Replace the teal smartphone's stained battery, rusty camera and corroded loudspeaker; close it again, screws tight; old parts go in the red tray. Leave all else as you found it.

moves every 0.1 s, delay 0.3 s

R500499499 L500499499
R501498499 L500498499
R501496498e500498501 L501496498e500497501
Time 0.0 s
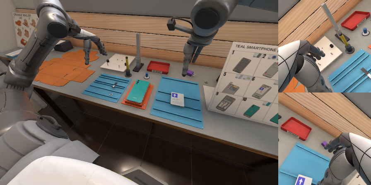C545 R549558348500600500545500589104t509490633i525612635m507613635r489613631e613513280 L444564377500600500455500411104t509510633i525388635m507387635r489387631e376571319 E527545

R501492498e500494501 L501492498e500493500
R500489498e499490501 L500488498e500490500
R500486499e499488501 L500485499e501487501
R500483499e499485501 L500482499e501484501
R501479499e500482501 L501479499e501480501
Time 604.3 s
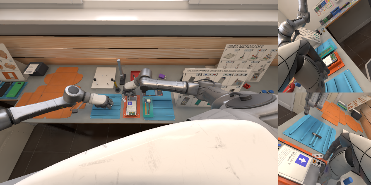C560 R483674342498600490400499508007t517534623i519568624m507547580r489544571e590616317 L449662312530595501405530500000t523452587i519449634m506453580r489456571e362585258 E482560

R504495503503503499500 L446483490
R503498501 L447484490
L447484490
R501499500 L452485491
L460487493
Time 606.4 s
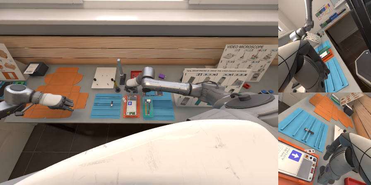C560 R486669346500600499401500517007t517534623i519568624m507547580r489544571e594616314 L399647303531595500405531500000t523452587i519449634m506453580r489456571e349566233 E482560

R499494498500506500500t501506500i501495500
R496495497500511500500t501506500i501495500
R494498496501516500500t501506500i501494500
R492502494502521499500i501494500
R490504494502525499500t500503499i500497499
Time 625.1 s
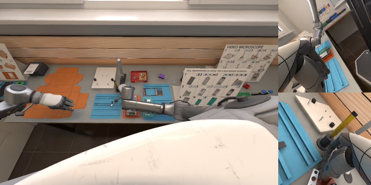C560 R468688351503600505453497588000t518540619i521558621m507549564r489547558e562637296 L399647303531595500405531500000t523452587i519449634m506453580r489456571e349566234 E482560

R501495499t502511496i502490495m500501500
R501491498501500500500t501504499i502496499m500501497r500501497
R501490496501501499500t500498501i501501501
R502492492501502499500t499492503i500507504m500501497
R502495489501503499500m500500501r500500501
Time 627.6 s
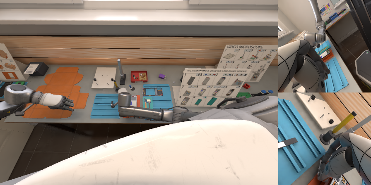C560 R470686343509599508462496592000t518539621i520557622m507548570r489546562e560640289 L399647303531595500405531500000t523452587i519449634m506453580r489456571e349566234 E482560

Rt501507498m500500497
Rm500500498r500500499
Rt500508498i500494497
Rt500508498
Rt501504499i499496498m500501499r500501499
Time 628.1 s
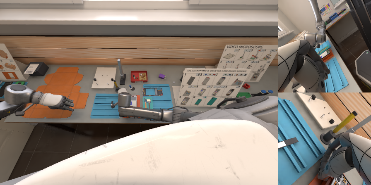C560 R470687343509599508462496592000t518542620i522553621m507548569r489546561e560640289 L399647303531595500405531500000t523452587i519449634m506453580r489456571e349566234 E482560

R501502501t500499501i499502501m500501498r500501498
R502502503t499496502i498504503m500498512r500497511
R502502504t500500502i500502502
R503503505
R503503506i500500501
R504503506t500502501
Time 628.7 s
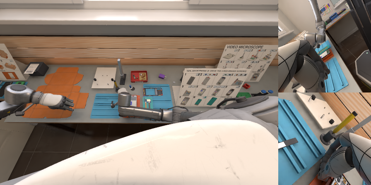C560 R469687343508599507462496592000t518541621i520555622m507548569r489546561e559640289 L399647303531595500405531500000t523452587i519449634m506453580r489456571e349566234 E482560

R504503506t500503501i499499500
R504503506
R503503506t501503501
R503503505t500503501
R503503504t500504501i500499500
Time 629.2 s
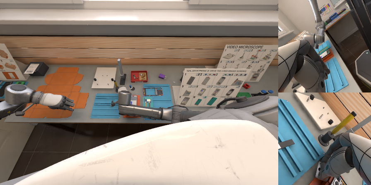C560 R469687346508599507462496592000t518542622i520556624m507547579r489544571e559639291 L399647303531595500405531500000t523452587i519449634m506453580r489456571e349566234 E482560

Rt500502499i501496498
Rt501506498i502492496m500500498r500500498
Rt501510496i503488493m500500496r500500497
Rt501511496i502488493r500500497
Rt501511496m500500497r500500497
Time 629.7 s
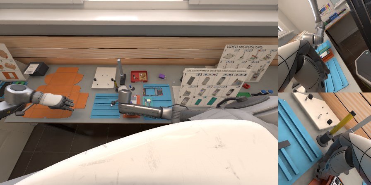C560 R470687348508599507462496592000t519544622i520556624m507547579r489544571e559639291 L399647303531595500405531500000t523452587i519449634m506453580r489456571e349566234 E482560

Rt501503499i497496498m500500497r500500497
R501499500t500499500i499499499m500500497r500500497
R502498500m500500497r500501497
R503496501m500501498
R502492502m500501500r500501500
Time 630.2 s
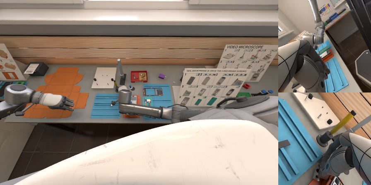C560 R470687348508599508462496592000t519544621i521555624m507547574r489544566e559639291 L399647303531595500405531500000t523452587i519449634m506453580r489456571e349566234 E482560

R501489504
R501489507m500500501
R501491508m500500501
R501493506
R501496503r500500501
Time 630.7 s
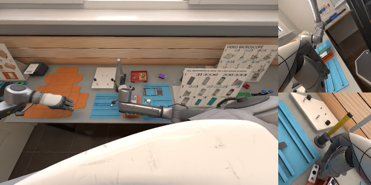C560 R470684349508599508462496592000t518542622i520555624m507548572r489545564e559639292 L399647303531595500405531500000t523452587i519449634m506453580r489456571e349566234 E482560

hold
hold
hold
R501499497500503500500
R500499494500506499500
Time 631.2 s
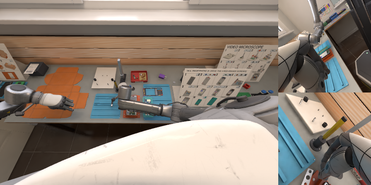C560 R470681351509599508462496592000t518542622i520555624m507548573r489545565e559638294 L399647303531595500405531500000t523452587i519449634m506453580r489456571e349566234 E482560

R499499490500511498500
R499499487500516497500
R499500485500518496500
R498500485500517496500t500502500e473502489
R498502489500513497500
R500504493500509498500
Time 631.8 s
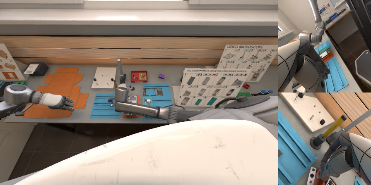C560 R470681347513599505479497598000t518542622i520555624m507548573r489545565e550640288 L399647303531595500405531500000t523452587i519449634m506453580r489456571e349566234 E482560

R501506496
R501507498
R501506499
R501504500
R501502499500500500500
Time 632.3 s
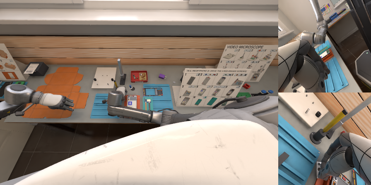C560 R469684343517599503496498600000t518543622i520556624m507548573r489545565e544641285 L399647303531595500405531500000t523452587i519449634m506453580r489456571e349566234 E482560

hold
R501499499
hold
R501499500
R501501500
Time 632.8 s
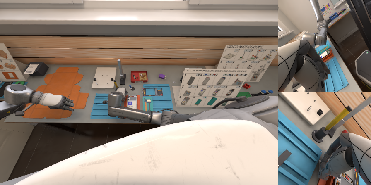C560 R469685343517598503496498600000t518543622i520556624m507548573r489545565e544641284 L399647303531595500405531500000t523452587i519449634m506453580r489456571e349566234 E482560

R501503500
R501504499
R501504499
R501503499
hold
Rt501506498i501494497
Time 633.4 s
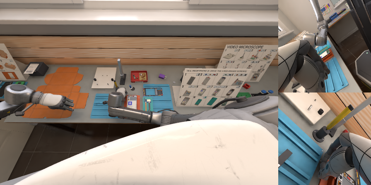C560 R469687343517598503496498600000t518543622i520555623m507548573r489545565e544641284 L399647303531595500405531500000t523452587i519449634m506453580r489456571e349566234 E482560

Rt502510496i502490495m500500499r500500498
Rt502511495i501489494m500500497r500501497
Rt502510496
Rt501511497i497491496m500500497r500501497
Rt501511497i495493497m500501498
Rt501511496i495493496m500501498
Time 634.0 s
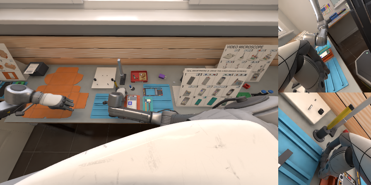C560 R469687344517598503497498600000t519544621i526552622m507548571r489546563e544641284 L399647303531595500405531500000t523452587i519449634m506453580r489456571e349566234 E482560

R501502501t501511496i497491495
R503501504t501511496i501490494
R503501505t501511496
R502502505t501511496
R501502505t501511496
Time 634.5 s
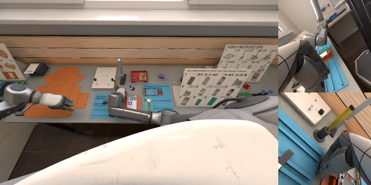C560 R469687343517599503496498600000t519544622i520554623m507549568r489546561e544641285 L399647303531595500405531500000t523452587i519449634m506453580r489456571e349566234 E482560

R501502506t501511496i497492495
R501501507t501512496
R501501507t501512496
R501502507t501512496
R502502505t501512495i497494496r500500499
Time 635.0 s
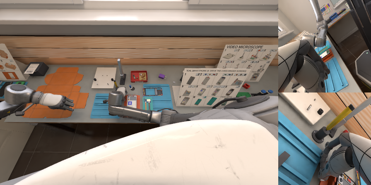C560 R469687346517598502496498600000t518543621i525551622m507549568r489546561e543640286 L399647303531595500405531501000t523452587i519449634m506453580r489456571e349566235 E482560

R502501503t501512496
Rt501512495
Rt501512496i498491495
Rt501511496
Rt501511496
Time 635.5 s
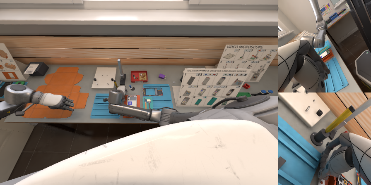C560 R469687348517599502496498600000t519544622i523553623m507549568r489546560e543640287 L399647303531595500405531500000t523452587i519449634m506453580r489456571e349566234 E482560

Rt501504498i495498498m500501497r500501498
R500499499t500500499i494501500m500500499r500501500
R500498499i496501500m500499503r500499503
R501497499m500499505r500498505
R501494499t500502500i500499499m500499505
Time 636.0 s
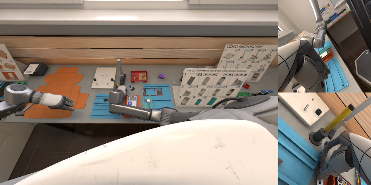C560 R469687348517599503496498600000t519544622i523554623m507549566r489547559e543640287 L399647303531595500405531500000t523452587i519449634m506453580r489456571e349566234 E482560

R502492501r500499503
R503490503m500500502
R504490505
R504491507
R504493507
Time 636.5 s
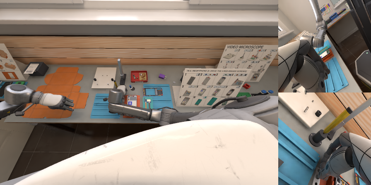C560 R469685348517598503496498600000t518542622i521555623m507548572r489545564e543640287 L399647303531595500405531500000t523452587i519449634m506453580r489456571e349566234 E482560

R504494505
R503496502
hold
R501499500
hold
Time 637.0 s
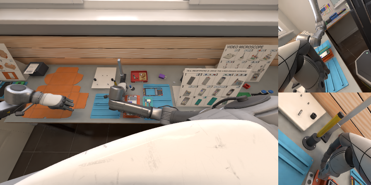C560 R471681352517599503496498600000t518542622i521555623m507548573r489545565e544639289 L399647303531595500405531500000t523452587i519449634m506453580r489456571e349566234 E482560

hold
R501499497
R501500493500500501500
R500500488500500502500
R499501485500500502500
R499501483500500502500
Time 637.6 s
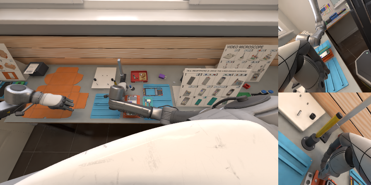C560 R471681351517599503496498600000t518542622i521555623m507548573r489545565e544639289 L399647303531595500405531500000t523452587i519449634m506453580r489456571e349566234 E482560

R499502484500500503500
R499504487
R500506492
R500506496
R501507499
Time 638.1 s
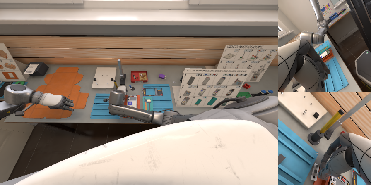C560 R470682343513599502496498600000t518542622i521555623m507548573r489545565e546641283 L399647303531595500405531500000t523452587i519449634m506453580r489456571e349566234 E482560

R501506499e501499503
R502504499
hold
hold
hold
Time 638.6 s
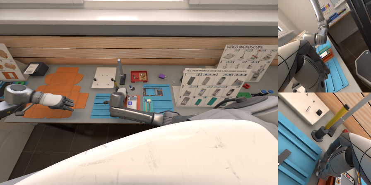C560 R470686342513599502496498600000t518542622i521555623m507548573r489545565e546641283 L399647303531595500405531500000t523452587i519449634m506453580r489456571e349566234 E482560

R501500500
R501502500
R501503500
R501503499
R501503499t501506498i501494497m500499501
Rt502510496i502490495m500500499r500500499
R501502499t502511496i501489494m500500497r500501498
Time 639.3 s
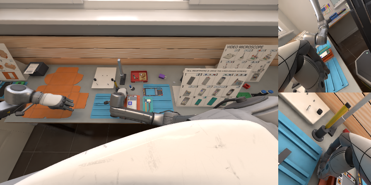C560 R470687343513599502496498600000t518542622i521555623m507548573r489545565e546641283 L399647303531595500405531500000t523452587i519449634m506453580r489456571e349566234 E482560

R501501499r500501497
Ri497493496m500500497r500501497
Rt501511496i498491495m500501498
Rt501511496m500501498r500501498
Rt501511496
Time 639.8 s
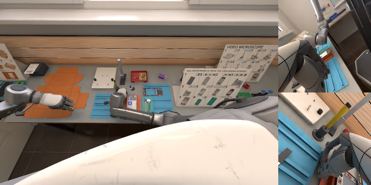C560 R469687343513599502496498600000t519544621i524553622m507548571r489545563e546641283 L399647303531595500405531500000t523452587i519449634m506453580r489456571e349566234 E482560

Rt501511496
R502501501t501512496
R502502503t501512496
R502502504t501512496
R502502505t501512496
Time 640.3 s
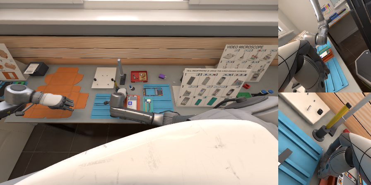C560 R469687342513599502496498600000t519543622i521554623m507549568r489547560e546641283 L399647303531595500405531500000t523452587i519449634m506453580r489456571e349566234 E482560

R502502506t501512496
R502502506t501512496
R502502505t501512496
R502501505t501512496
R502501504t501512496
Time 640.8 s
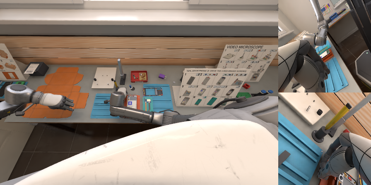C560 R469687345513599502496498600000t519543622i521554623m507549568r489547560e546641284 L399647303531595500405531500000t523452587i519449634m506453580r489456571e349566234 E482560

Rt501512495
Rt501512495
Rt501512495
R501500499t501511496
R501499499t501508497i501493496m500500501r500500501
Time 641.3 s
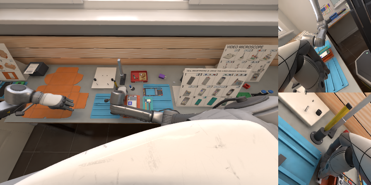C560 R469687347513599502496498600000t519544622i521554623m507549568r489547560e546641285 L399647303531595500405531500000t523452587i519449634m506453580r489456571e349566234 E482560

Rt499495500i499507500m500499505r500498505
R501497499t496480501i497523501m499499509r500500507
R501495499t496475501i496528501m499501508r500498509
R501493499m500500506r500498507
R500493497t498489500i498509500m500499504
R499494495t499497500
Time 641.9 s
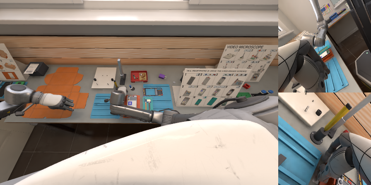C560 R469687346513599502496498600010t517532623i519569624m507547575r489546566e546641285 L399647303531595500405531500000t523452587i519449634m506453580r489456571e349566234 E482560

R498495493499500499500
R498495492
R498495491499500499500
R498496491
R498496492499501499500
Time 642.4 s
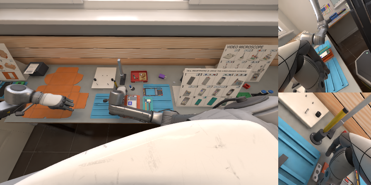C560 R468684344514599502496499600031t514518623i516583624m507547580r489543571e544641284 L399647303531595500405531500000t523452587i519449634m506453580r489456571e349566234 E482560

R499497494
R500498496500500499500
hold
R500499499
hold
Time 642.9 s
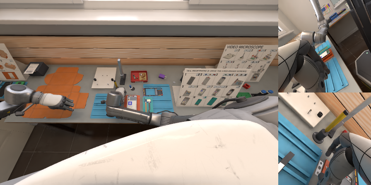C560 R467682340515599500497500600031t514518623i516583624m507547580r489543571e543641282 L399647303531595500405531500000t523452587i519449634m506453580r489456571e349566234 E482560

hold
hold
R502500499500500501500
R503502499500501503500t500506499i501494499m500500499r500500499
R503506499500501504500t500502499i500499499m500501500r501500500
R503508499500501504500t500504499i500496499m500501500
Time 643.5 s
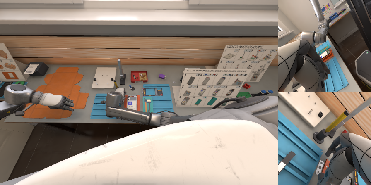C560 R467682340515599500497500600031t514518623i516583624m507547580r489543571e542641282 L399647303531595500405531500000t523452587i519449634m506453580r489456571e349566234 E482560

R503508499500501503500t500510498i501491497m500500498r500501498
R503507499500500503500t500498500i500500501m500499500r499500500
R502504499500500502500t499497500
R501502500
Ri500502500
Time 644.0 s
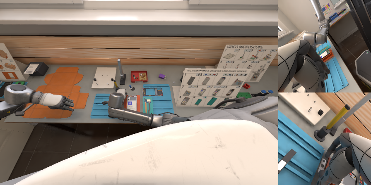C560 R468686340510600500498500600019t516526621i518575622m507547579r489544570e545642280 L399647303531595500405531500000t523452587i519449634m506453580r489456571e349566234 E482560

hold
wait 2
R502500499
hold
R501501499
hold
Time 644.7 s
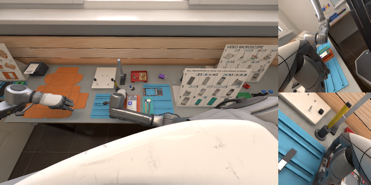C560 R468687340508600500498500600026t515521622i517580623m507547580r489543571e546642280 L399647303531595500405531500000t523452587i519449634m506453580r489456571e349566234 E482560

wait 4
R501500499500500500500
R501501499502500500500
hold
hold
Rt500500501
hold
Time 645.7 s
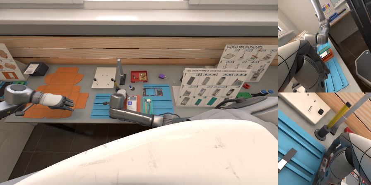C560 R468687340509600502498499600026t515521622i517580623m507547580r489543571e546642279 L399647303531595500405531500000t523452587i519449634m506453580r489456571e349566234 E482560

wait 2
Rt500503500i500497500
Rt501505500i501495500
hold
Rt501504500i501495500
Rt500504500i500495500
Rt500504500
Rt500501500i500498500
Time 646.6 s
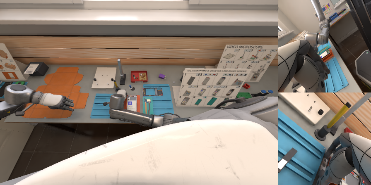C560 R468687340508600502498498600020t516525622i517576623m507547580r489543571e546642279 L399647303531595500405531500000t523452587i519449634m506453580r489456571e349566234 E482560

Rt500504499i501496498m500500497r500501497
R502501499500500500500t500504499r501500497
Rt500505499i501494498m500500496r501500497
Rt500505499i501494499m500500497r500500497
Rt500505499m500500497r500500497
Rm500500497r500500497
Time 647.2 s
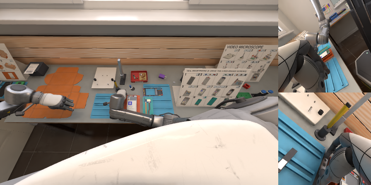C560 R468687340508600502498498600018t516526622i517575623m507547577r489544568e546642279 L399647303531595500405531500000t523452587i519449634m506453580r489456571e349566234 E482560

hold
Rt500505500m500501498r500501498
Rt500503500i500496499m500501498
Rt500503500r500501499
Rt500503500
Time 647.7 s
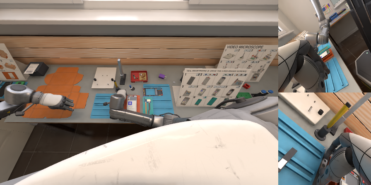C560 R468687340508600502498498600013t516530621i518572623m507547573r489544565e546642279 L399647303531595500405531500000t523452587i519449634m506453580r489456571e349566234 E482560

Ri501497500
Rt500502500i501497500
Rt500502500
Rt500502500i500497500
Rt500502500i500497500
